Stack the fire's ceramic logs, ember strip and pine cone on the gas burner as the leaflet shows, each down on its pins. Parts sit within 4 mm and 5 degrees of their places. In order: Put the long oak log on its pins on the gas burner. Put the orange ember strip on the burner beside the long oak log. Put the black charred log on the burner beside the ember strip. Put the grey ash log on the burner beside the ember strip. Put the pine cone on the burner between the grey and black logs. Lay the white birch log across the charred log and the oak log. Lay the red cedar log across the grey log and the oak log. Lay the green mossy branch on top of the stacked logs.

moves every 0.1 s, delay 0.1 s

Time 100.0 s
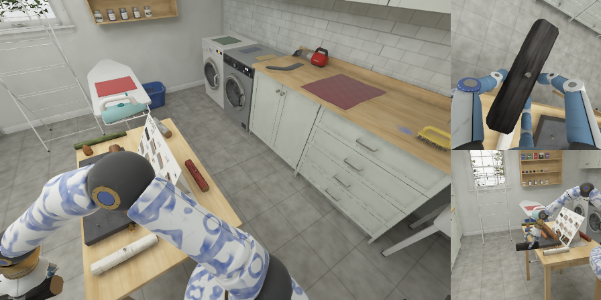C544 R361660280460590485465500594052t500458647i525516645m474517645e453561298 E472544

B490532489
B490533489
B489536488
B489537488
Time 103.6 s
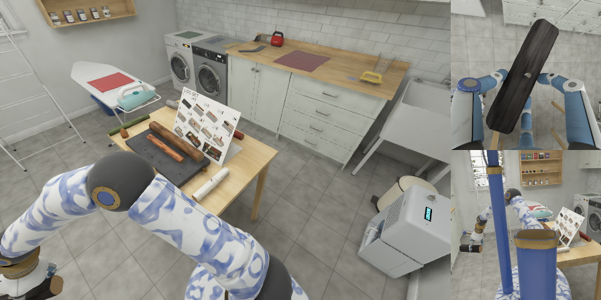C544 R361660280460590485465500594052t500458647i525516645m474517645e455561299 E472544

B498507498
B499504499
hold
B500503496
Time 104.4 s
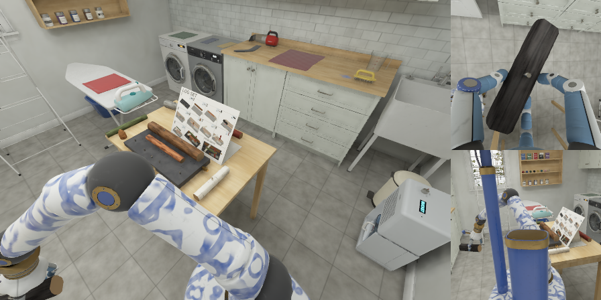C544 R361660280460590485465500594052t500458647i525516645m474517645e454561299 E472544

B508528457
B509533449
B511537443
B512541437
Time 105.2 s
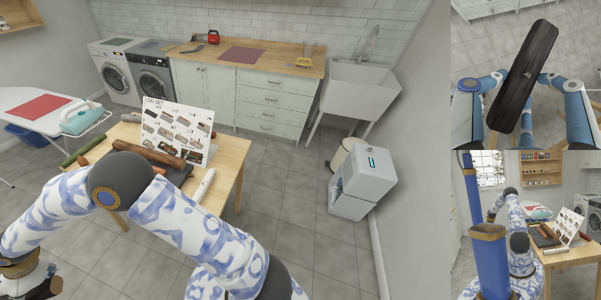C544 R361660280460590485465500594052t500458647i525516645m474517645e453561300 E472544

B516551420
B517553419
B517553419
B516552420
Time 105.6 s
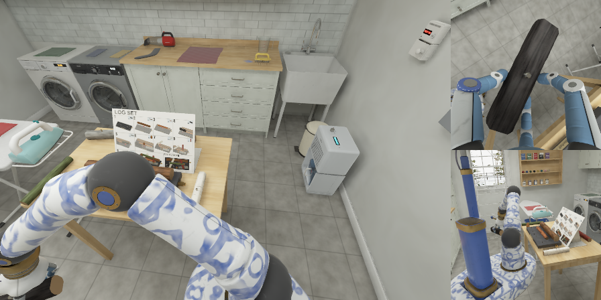C544 R361660280460590485465500594052t500458647i525516645m474517645e453561300 E472544

B515551421
B515549424
B515546428
B514544432
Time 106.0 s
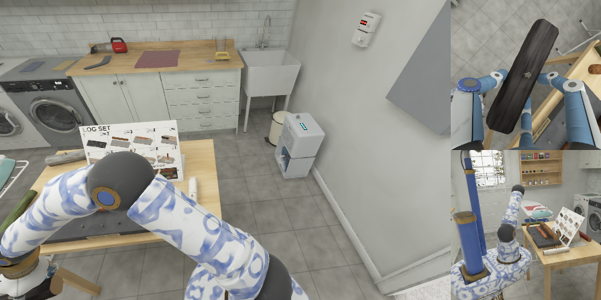C544 R361660280460590485465500594052t500458647i525516645m474517645e453561300 E472544

B512541437
B510537443
B509532450
B508528457
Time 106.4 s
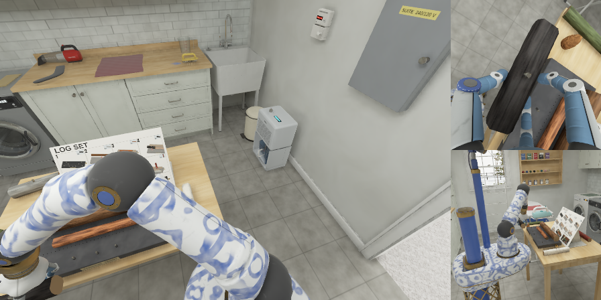C544 R361660280460590485465500594052t500458647i525516645m474517645e454561300 E472544

B506523464
B505518472
B503513480
B502508489
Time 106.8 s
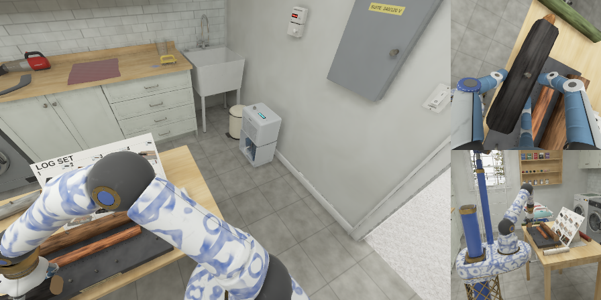C544 R361660280460590485465500594052t500458647i525516645m474517645e454561299 E472544

hold
hold
hold
hold
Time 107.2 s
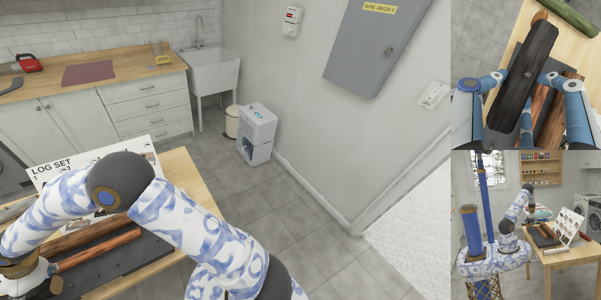C544 R361660279460590485465500594052t500458647i525516645m474517645e455561299 E472544

hold
E506501
E526505
E556511
E581515
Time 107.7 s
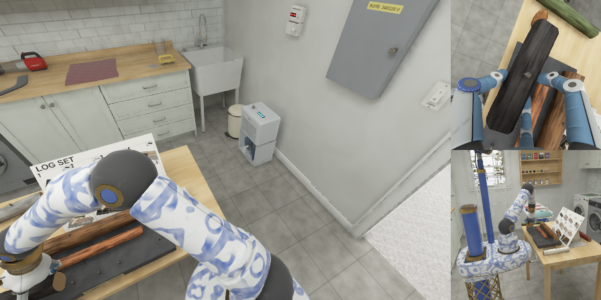C544 R364660287459590487470500595052t500458647i525516645m474517645e459561301 E476544

E588517
E573514
hold
hold
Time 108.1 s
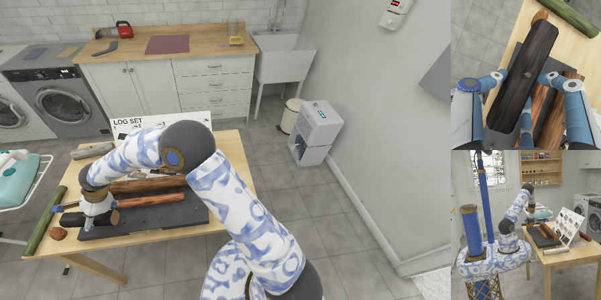C548 R391659329457590502504500600052t500458647i525516645m474517645e485560310 E495548

hold
hold
hold
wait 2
R507503505499500502500
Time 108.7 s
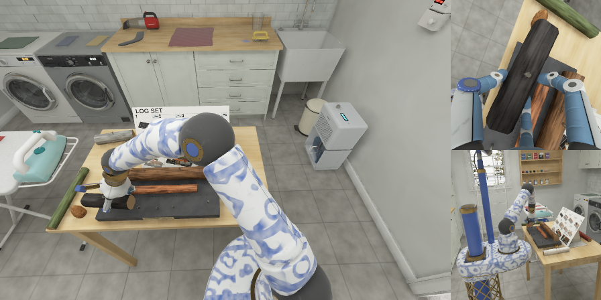C548 R395659333457590504508500600052t500458647i525516645m474517645e488560310 E498549

R513507510498500503500
R513512510498501503500
R508515506498501503500
R504511503498500502500
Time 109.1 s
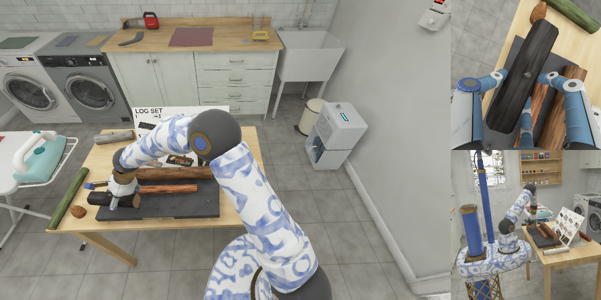C548 R399663337454589502509502600052t500458647i525516645m474517645e492562315 E498549

hold
hold
hold
R502502500
